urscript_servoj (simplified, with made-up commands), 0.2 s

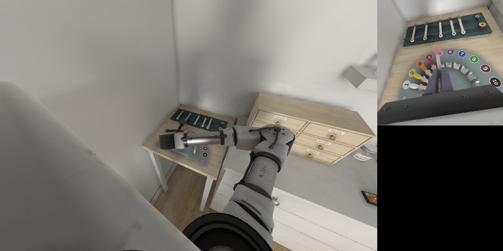R joints 11 91 -102 132 37 -93 -73, 599 339 882, 69 23 -68, 31 -95 0, 9. Torso joints 622. Camera 237 47 1417, 59 41 -70, 57 -82 0
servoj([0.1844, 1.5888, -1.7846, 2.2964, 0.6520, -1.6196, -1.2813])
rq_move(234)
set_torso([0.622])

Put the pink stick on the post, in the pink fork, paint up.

servoj([0.1867, 1.5846, -1.7939, 2.3037, 0.6431, -1.6227, -1.2750])
rq_move(255)
